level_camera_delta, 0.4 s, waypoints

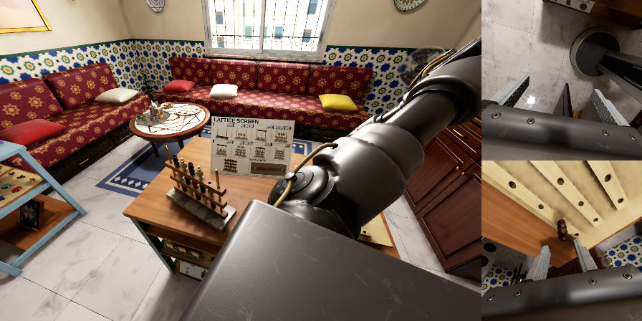R 416 552 354, 22 94 -26, 76 1 65, 43. L -329 363 -8, 0 100 0, 96 0 -27, 110. Base. Head -62 40. Camera 1442, 0 64 77, 100 0 0

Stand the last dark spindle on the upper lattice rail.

R507562499500500500500 L499500500 B500500500 E500500
